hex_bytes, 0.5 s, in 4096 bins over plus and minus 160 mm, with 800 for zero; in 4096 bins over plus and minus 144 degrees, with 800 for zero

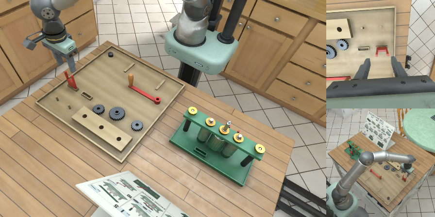R -292 582 586, 0 100 0, -85 0 52, 51. Base. Camera 718, 8 81 58, 99 -10 0

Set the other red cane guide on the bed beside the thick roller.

80583E8798027FE81188C800800800
